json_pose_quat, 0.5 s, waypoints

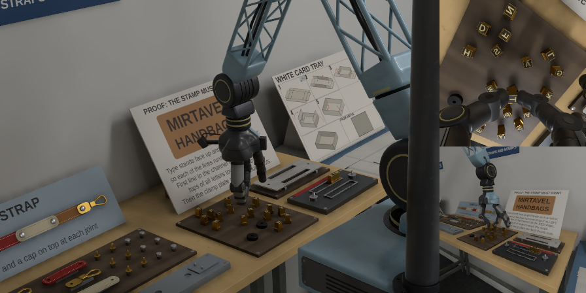R 604 -43 68, 3 -4 -100, 56 -83 5, 6, tips 0 -16 175, 30 98 175, 0 13 178, -30 98 175. Base. Camera -606 1071 809, 71 -61 -35, -67 -74 -6
{"arm": {"position": [0.604, -0.043, 0.068], "rotation": [0.024, 0.956, 0.293, 0.009], "gripper": 0.006, "thumb": [0.000, -0.016, 0.175], "index": [0.030, 0.098, 0.175], "middle": [0.000, 0.013, 0.178], "ring": [-0.030, 0.098, 0.175]}, "base": [0.000, 0.000, 0.000]}

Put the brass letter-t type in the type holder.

{"arm": {"position": [0.587, -0.158, 0.065], "rotation": [0.024, 0.873, 0.487, 0.011], "gripper": 0.000, "thumb": [0.000, -0.005, 0.171], "index": [0.030, 0.095, 0.176], "middle": [0.000, -0.004, 0.170], "ring": [-0.030, 0.094, 0.177]}}
